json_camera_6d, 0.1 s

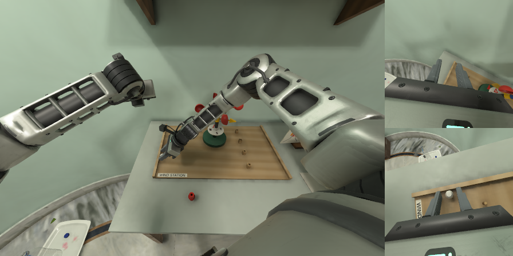R -143 125 614, -64 56 53, 1 -68 73, 36. L -193 -115 487, -21 -3 98, 96 -19 20, 35. Base. Head -26 43. Camera 548, 0 -73 -68
{"right": {"position": [-0.143, 0.125, 0.614], "rotation": [-0.766, -0.478, -0.430, 0.011, -0.679, 0.734], "gripper": 0.036}, "left": {"position": [-0.193, -0.115, 0.487], "rotation": [-0.178, -0.982, -0.065, 0.962, -0.187, 0.197], "gripper": 0.035}, "base": [0.000, 0.000, 0.000], "head": [-0.450, 0.750]}

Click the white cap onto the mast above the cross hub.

{"right": {"position": [-0.145, 0.129, 0.618], "rotation": [-0.766, -0.478, -0.431, 0.012, -0.680, 0.733], "gripper": 0.036}, "left": {"position": [-0.193, -0.115, 0.487], "rotation": [-0.177, -0.982, -0.065, 0.962, -0.187, 0.197], "gripper": 0.035}, "base": [0.000, 0.000, 0.000], "head": [-0.450, 0.750]}
